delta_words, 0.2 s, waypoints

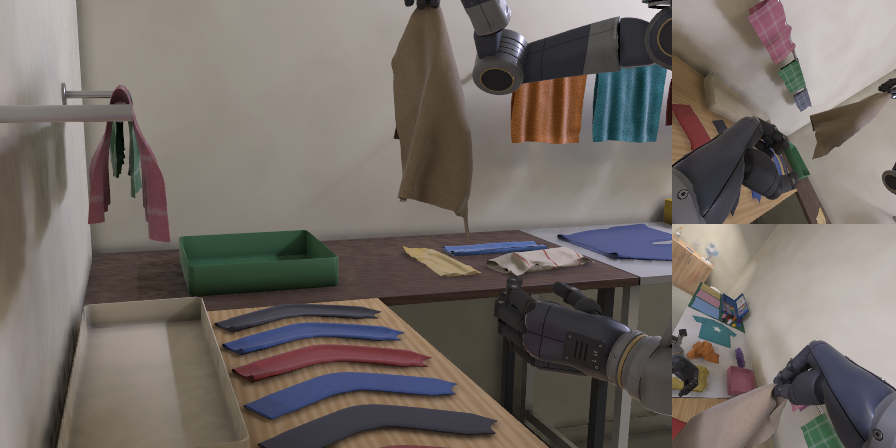R 124 -103 1020, -19 88 -43, -20 -47 -86, 0, tips 14 39 126, 22 50 126, 5 50 127, -13 47 122, -27 49 109. L 235 238 836, -3 -15 99, 100 4 3, 36, tips 15 -22 124, 21 -72 125, 4 -72 125, -13 -73 122, -27 -75 110. Base. Camera 468, 0 19 98, 100 0 0

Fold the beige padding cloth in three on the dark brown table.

R right 1 up 29 near 6 ccw 1t503523492i499490496m500492496r500500500l500501500 L left 7 up 10 away 17 tipaway 7 cw 1 tipright 1 open 1t500500500i500500500m500500500r500500500l500500500 B500500500
